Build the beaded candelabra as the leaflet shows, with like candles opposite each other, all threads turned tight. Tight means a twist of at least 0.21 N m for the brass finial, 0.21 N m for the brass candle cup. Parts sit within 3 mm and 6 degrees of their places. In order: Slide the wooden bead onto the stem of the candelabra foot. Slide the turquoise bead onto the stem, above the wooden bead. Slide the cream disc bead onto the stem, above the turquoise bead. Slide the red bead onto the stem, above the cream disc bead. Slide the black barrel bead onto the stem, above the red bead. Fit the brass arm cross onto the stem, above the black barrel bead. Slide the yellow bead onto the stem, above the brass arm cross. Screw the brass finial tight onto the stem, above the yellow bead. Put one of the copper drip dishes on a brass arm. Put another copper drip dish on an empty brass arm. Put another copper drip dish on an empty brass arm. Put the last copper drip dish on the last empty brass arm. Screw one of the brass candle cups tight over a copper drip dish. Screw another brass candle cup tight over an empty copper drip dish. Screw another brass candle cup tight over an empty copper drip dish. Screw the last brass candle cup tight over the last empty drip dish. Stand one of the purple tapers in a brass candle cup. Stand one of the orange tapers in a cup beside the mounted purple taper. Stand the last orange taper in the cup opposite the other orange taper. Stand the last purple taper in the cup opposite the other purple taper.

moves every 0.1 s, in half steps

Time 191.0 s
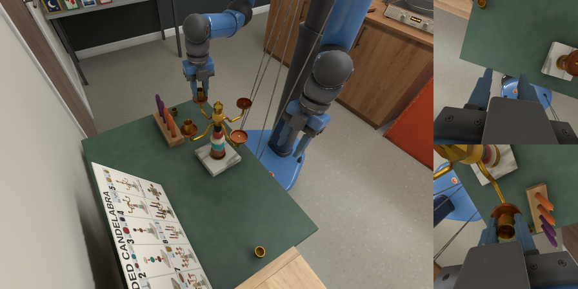C550 R485631418500600500403500475029e521588488 L550624351480597483434500575043e593598427

R500502503500608500500
R501502504500606500500
R501502504499606498500
R502500503499606498500
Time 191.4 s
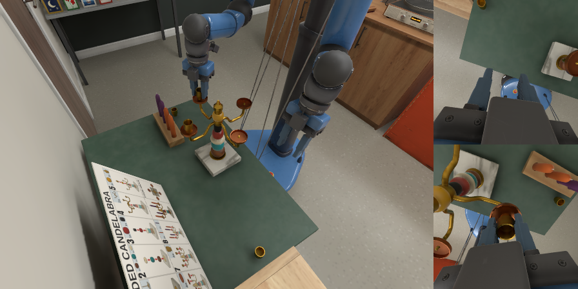C550 R485631418500600500415500552029e521587488 L550624350480597483434500575043e593598427

R502500503500606500500
R502502503500608500500
R502502503499608498500
R502500503500606500500
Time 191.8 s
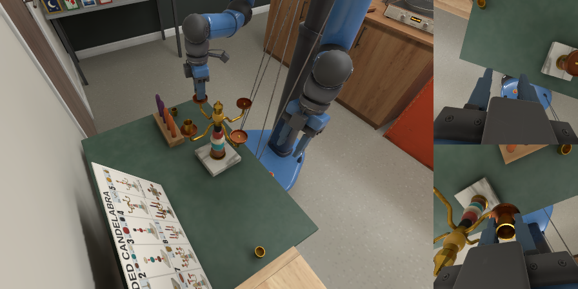C550 R485631418500600500479500598029e521587488 L550624351480597483434500575043e593598427

R502500503500606500500
R501502502499606498500
R501500502500606500500
R501500502500608500500
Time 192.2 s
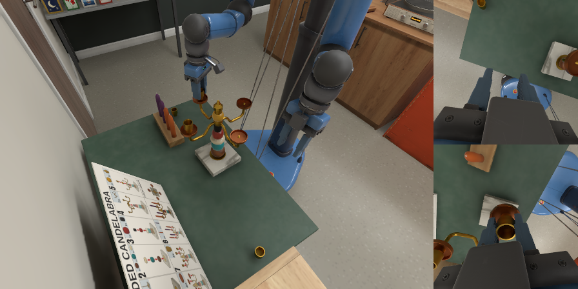C550 R485631418500600500556500583029e521587488 L550624351480597483434500575043e593598427

R501502502500608500500
R503500500500606500500
R501500502500606500500
R501500502500604500500
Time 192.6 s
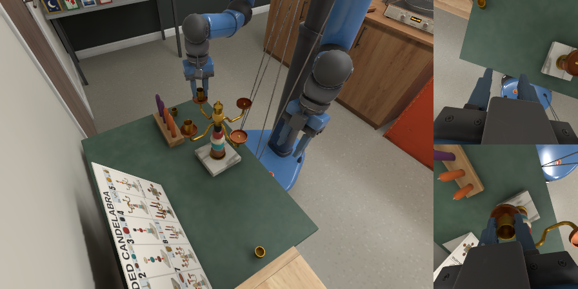C550 R485631418500600500599500517029e521587488 L550624351480597483434500575043e593598427

R500500500500592500500
R500500500500574500500
R500500500500544500500
hold
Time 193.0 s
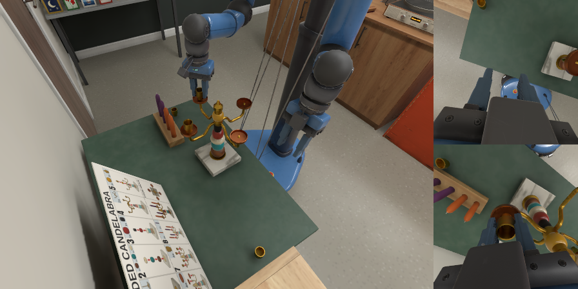C550 R485631418500600500596500472029e521587488 L550624351480597483434500575043e593598427

hold
hold
R500502500500480500510
R500502500500456500509
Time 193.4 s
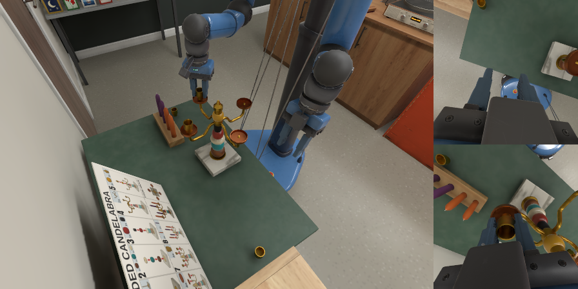C550 R485631418500600500598500482029e521587488 L550624351480597483434500575043e593598427

R500502500500430500500
R500502500500408500500
R500500500500398500500
R500498500500396500500
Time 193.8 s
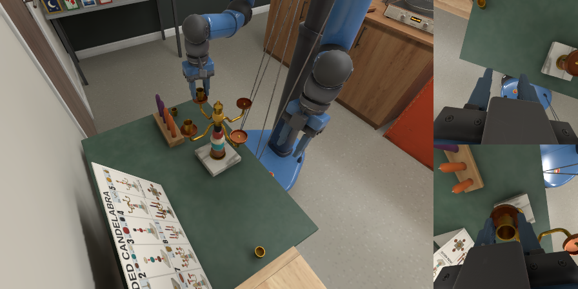C550 R485631418500600500587500549038e521587488 L550624351480597483434500575043e593598427

R501498502500396500500
R501500502500396500500
R500500500500396500500
R500500500500396500500
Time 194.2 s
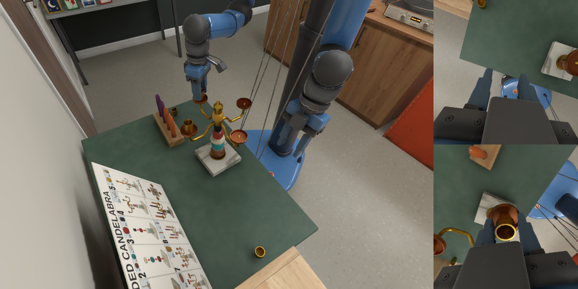C550 R485631418500600500527500596038e521588488 L550624351480597483434500575043e593598427

R500500500500398500500
R500500500500398500500
R500498500500396500500
R500498500500396500500
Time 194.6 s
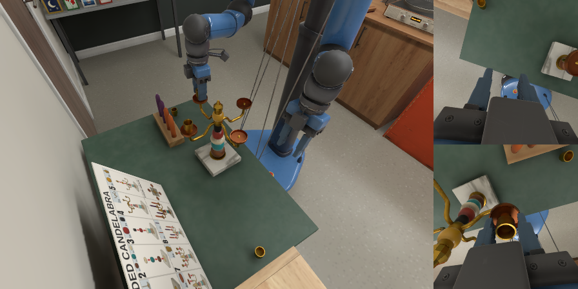C550 R485631418500600500451500587038e521588488 L550624351480597483434500575043e593598427

R500500500500398500500
R500500500500396500500
R501500502500396500500
R501500502500398500500
